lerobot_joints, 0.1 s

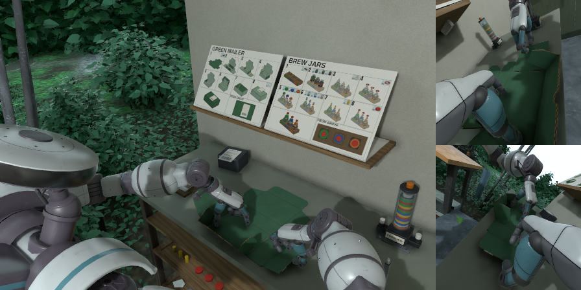R joints 99 61 -79 97 115 -55 -59, 701 -249 21, 2 11 -99, 16 98 12, 28, tips 24 24 134, 25 90 135, 8 54 93. L joints 88 37 -64 104 63 -64 4, 732 12 21, 1 1 -100, -58 82 0, 67, tips 21 1 154, 21 -117 155, 8 -54 91. Torso joints 380. Camera -79 -652 918, 67 58 -46, 63 -77 -7
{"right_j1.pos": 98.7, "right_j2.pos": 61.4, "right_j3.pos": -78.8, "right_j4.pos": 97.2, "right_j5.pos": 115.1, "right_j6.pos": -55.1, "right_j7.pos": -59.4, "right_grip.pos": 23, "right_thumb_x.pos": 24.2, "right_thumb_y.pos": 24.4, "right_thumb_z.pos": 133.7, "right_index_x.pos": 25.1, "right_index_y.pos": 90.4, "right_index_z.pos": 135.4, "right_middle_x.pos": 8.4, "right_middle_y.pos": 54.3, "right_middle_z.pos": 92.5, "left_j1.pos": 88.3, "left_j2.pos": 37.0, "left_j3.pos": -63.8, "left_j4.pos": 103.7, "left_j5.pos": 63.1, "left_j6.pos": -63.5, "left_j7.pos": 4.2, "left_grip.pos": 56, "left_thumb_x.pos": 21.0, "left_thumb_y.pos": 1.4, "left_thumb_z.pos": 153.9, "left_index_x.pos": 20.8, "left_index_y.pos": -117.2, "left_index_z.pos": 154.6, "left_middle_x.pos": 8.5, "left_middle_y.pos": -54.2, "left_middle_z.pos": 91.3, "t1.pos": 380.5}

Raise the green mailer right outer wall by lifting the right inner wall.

{"right_j1.pos": 99.0, "right_j2.pos": 60.8, "right_j3.pos": -78.7, "right_j4.pos": 97.1, "right_j5.pos": 115.0, "right_j6.pos": -55.2, "right_j7.pos": -58.7, "right_grip.pos": 10, "right_thumb_x.pos": 25.4, "right_thumb_y.pos": 31.6, "right_thumb_z.pos": 131.1, "right_index_x.pos": 25.3, "right_index_y.pos": 90.7, "right_index_z.pos": 135.0, "right_middle_x.pos": 8.4, "right_middle_y.pos": 55.0, "right_middle_z.pos": 93.1, "left_j1.pos": 88.1, "left_j2.pos": 36.4, "left_j3.pos": -64.8, "left_j4.pos": 102.3, "left_j5.pos": 62.9, "left_j6.pos": -64.1, "left_j7.pos": 3.6, "left_grip.pos": 57, "left_thumb_x.pos": 21.4, "left_thumb_y.pos": 2.1, "left_thumb_z.pos": 153.8, "left_index_x.pos": 21.4, "left_index_y.pos": -117.6, "left_index_z.pos": 154.8, "left_middle_x.pos": 8.5, "left_middle_y.pos": -54.2, "left_middle_z.pos": 90.5, "t1.pos": 379.9}
